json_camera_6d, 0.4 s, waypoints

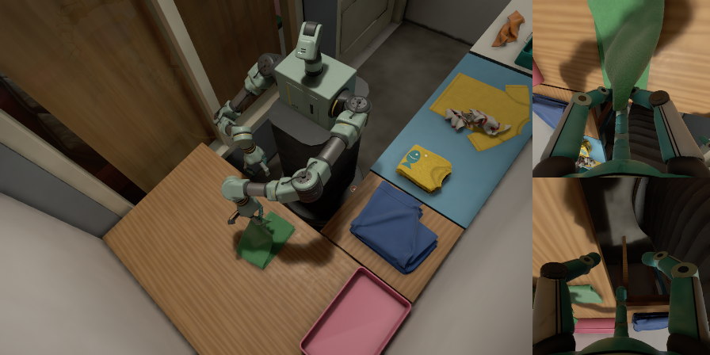R -23 -37 1552, 33 59 73, 93 -34 -14, 67, tips 0 -42 147, 36 21 147, -36 21 147. L -34 173 1359, 38 57 73, -89 3 45, 3, tips 0 11 147, 5 -9 142, -7 -3 147. Base. Camera 2204, -16 -45 -88
{"right": {"position": [-0.023, -0.037, 1.552], "rotation": [-0.165, -0.730, 0.663, 0.930, -0.339, -0.142], "gripper": 0.067, "thumb": [0.000, -0.042, 0.147], "index": [0.036, 0.021, 0.147], "middle": [-0.036, 0.021, 0.147]}, "left": {"position": [-0.034, 0.173, 1.359], "rotation": [-0.234, 0.821, -0.520, -0.895, 0.027, 0.446], "gripper": 0.003, "thumb": [0.000, 0.011, 0.147], "index": [0.005, -0.009, 0.142], "middle": [-0.007, -0.003, 0.147]}, "base": [0.000, 0.000, 0.000]}

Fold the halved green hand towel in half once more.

{"right": {"position": [-0.023, -0.037, 1.552], "rotation": [-0.165, -0.730, 0.664, 0.930, -0.339, -0.142], "gripper": 0.067, "thumb": [0.000, -0.042, 0.147], "index": [0.036, 0.021, 0.147], "middle": [-0.036, 0.021, 0.147]}, "left": {"position": [-0.028, 0.195, 1.338], "rotation": [-0.299, 0.831, -0.469, -0.857, -0.017, 0.515], "gripper": 0.028, "thumb": [0.000, -0.018, 0.128], "index": [-0.017, 0.010, 0.122], "middle": [0.026, 0.015, 0.116]}, "base": [0.000, 0.000, 0.000]}
